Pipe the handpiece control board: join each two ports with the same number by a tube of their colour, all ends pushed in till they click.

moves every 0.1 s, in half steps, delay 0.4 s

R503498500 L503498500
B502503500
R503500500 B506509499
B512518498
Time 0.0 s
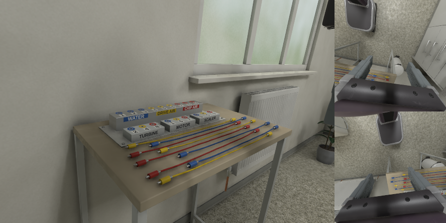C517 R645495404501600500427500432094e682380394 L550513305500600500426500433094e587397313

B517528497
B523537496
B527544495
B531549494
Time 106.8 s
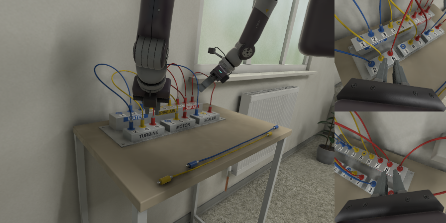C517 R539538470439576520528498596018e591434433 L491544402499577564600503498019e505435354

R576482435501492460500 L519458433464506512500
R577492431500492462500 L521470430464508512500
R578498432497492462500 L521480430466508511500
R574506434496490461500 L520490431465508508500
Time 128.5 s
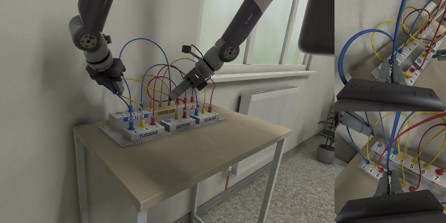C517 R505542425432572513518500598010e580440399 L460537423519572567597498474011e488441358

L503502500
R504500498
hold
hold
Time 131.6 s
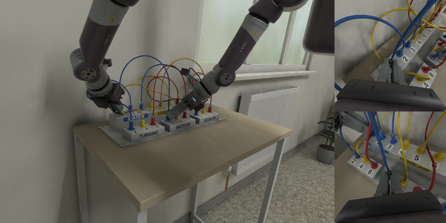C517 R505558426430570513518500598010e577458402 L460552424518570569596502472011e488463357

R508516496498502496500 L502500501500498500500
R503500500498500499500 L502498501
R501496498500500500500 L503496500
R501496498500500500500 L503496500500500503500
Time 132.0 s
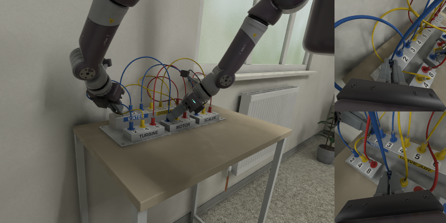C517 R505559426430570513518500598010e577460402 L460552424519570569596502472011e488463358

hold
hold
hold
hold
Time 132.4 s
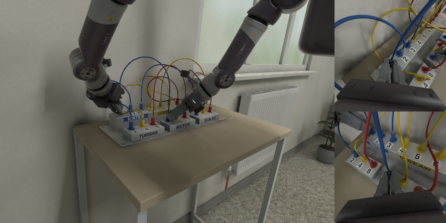C517 R505559426430570513519500598010e578459401 L460552424519570569596502472011e488461358

R503496500500500503510 L504498501500500500510
R503496500500500503508 L504498501500500500507
R503498500500500500500
L503498500
R507496498 L501496496
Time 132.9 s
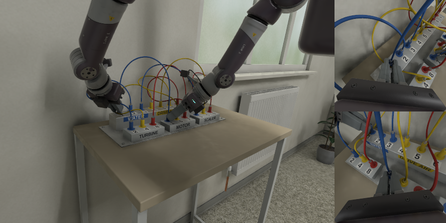C517 R505559426430570513519500598010e578459401 L460552424519570569596502472011e488461358

R510490498 L500490490
R519482495 L499480482
R533470494 L495466468
R546456491 L492450452
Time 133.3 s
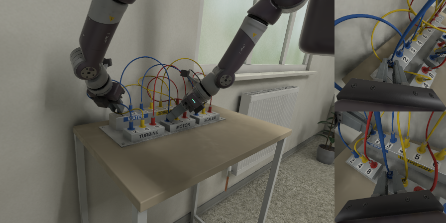C517 R505559426430570513519500598018e578459401 L460552424519570569596502472018e488461358

R558444488 L489438440
R565438486 L486430432
R568434489 L485426429500500500500
R569434497 L489428434
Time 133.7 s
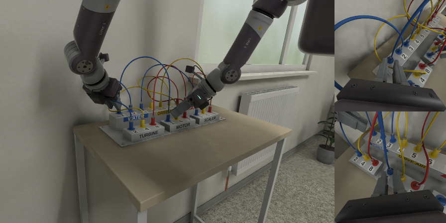C517 R510554425430570513519500598018e580454401 L458547419518570569596502473018e486455356

R568438511 L495436442498496499500
R567444529498498499500 L507444454498492499500
R565446547 L518454468498490499500
R565450563500498500500e514436565 L525460479498488499500e507470495
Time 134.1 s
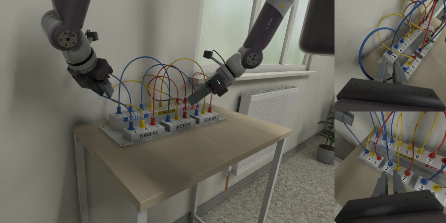C517 R525538423430570514519500598018e592436398 L455530403518570569596502473018e482435345

R564452570501496498500 L529464483498486499500e518452491
R563454574 L533468485498484499500e521450494
R563454574 L533468485498486499500e521454494
R563456569500498500540 L533470485498488499540e521460494
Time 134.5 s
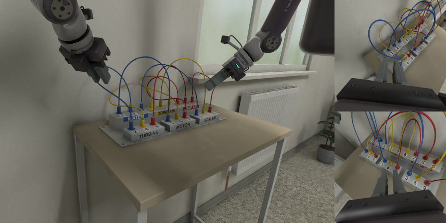C517 R537528431430570513518500598018e598426402 L457521396514570570598502479018e484425341

R558458568500498500540 L530468485498490499540e519464495
R554462564500500500540 L527472489500494497540e517468495
R551464562501500498536 L524476489501498498540
R547466553 L522478489500500500500
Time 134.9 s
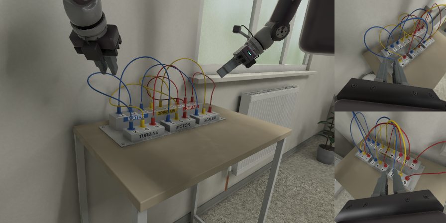C517 R552517448430570511516500599036e607414416 L463514392505571571600501492024e490411339

R540470546 L519480489
R531476535 L518484491
R521484522 L512488494
R511492512
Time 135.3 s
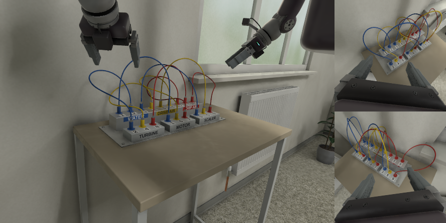C517 R561510460430570511515500599094e612410420 L468509390504570571600500495094e492406338

R505496504 L503496497
hold
L501498498
hold
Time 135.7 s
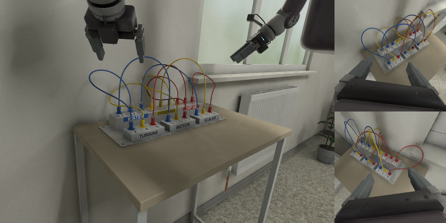C517 R567506467430570511515500599094e617408423 L471506389504571571600500495094e495402337

hold
hold
hold
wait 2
R500498497 L500500497
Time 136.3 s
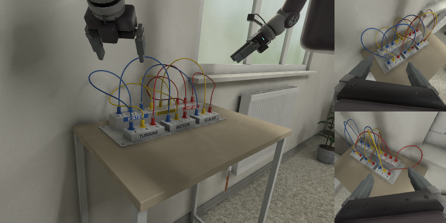C517 R567506467430571511515500599094e617407423 L471506389504571571600500495094e495402337

hold
hold
hold
hold
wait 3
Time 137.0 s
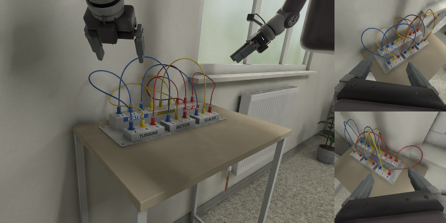C517 R567506467430571511515500599094e617407423 L471506389504571571600500495094e495402337

hold
hold
hold
hold
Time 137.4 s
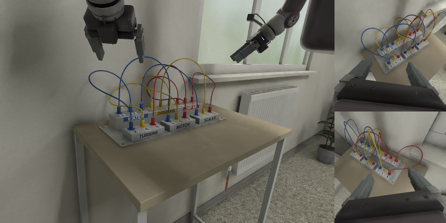C517 R567506467430571511515500599094e617407423 L471506389504571571600500495094e495402337

hold
hold
hold
hold
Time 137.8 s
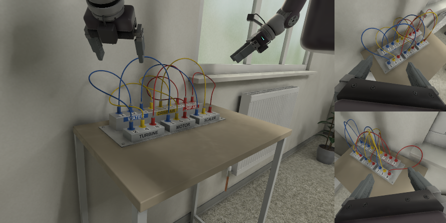C517 R567506467430571511515500599094e617407423 L471506389504571571600500495094e495402337

done
